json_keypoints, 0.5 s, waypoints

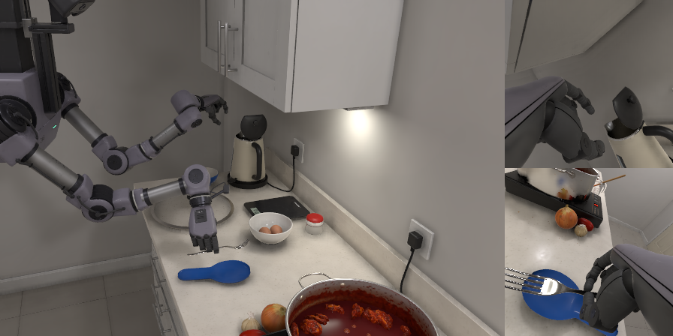R 595 -280 88, 16 4 -99, 0 -100 -4, 0, tips 16 37 108, 21 52 110, 5 44 68, -12 41 61, -27 39 55. L 639 291 331, 43 41 -80, -40 -71 -58, 27, tips 15 -18 125, 23 -75 125, 5 -44 74, -11 -40 66, -27 -38 59. Base. Camera 565 -1403 830, 11 91 -39, 99 -11 3
{"right": {"points": [575.1, -285.4, 206.3, 594.7, -270.1, 88.5, 594.6, -290.1, 87.6], "thumb": [15.9, 37.2, 108.4], "index": [21.3, 52.0, 109.8], "middle": [5.0, 43.8, 67.9], "ring": [-11.5, 41.0, 60.7], "little": [-27.4, 38.6, 54.6]}, "left": {"points": [586.8, 241.8, 427.4, 629.2, 274.7, 317.5, 648.1, 308.0, 344.9], "thumb": [15.1, -17.6, 124.6], "index": [23.1, -75.5, 125.4], "middle": [5.0, -43.7, 74.1], "ring": [-11.3, -40.0, 65.9], "little": [-27.1, -38.0, 59.1]}, "base": [0.0, 0.0, 0.000]}

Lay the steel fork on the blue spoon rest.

{"right": {"points": [560.7, -280.7, 184.7, 587.2, -275.8, 67.3, 578.0, -294.0, 66.2], "thumb": [17.8, 42.4, 105.3], "index": [21.3, 49.4, 108.6], "middle": [5.0, 43.7, 67.4], "ring": [-11.5, 41.0, 60.8], "little": [-27.4, 38.6, 54.0]}, "left": {"points": [586.9, 241.9, 427.5, 629.2, 274.6, 317.5, 648.3, 308.2, 345.1], "thumb": [15.2, -17.6, 124.7], "middle": [5.0, -43.7, 74.2], "ring": [-11.5, -40.0, 66.0], "little": [-27.2, -38.1, 59.3]}, "base": [0.1, -0.1, 0.000]}
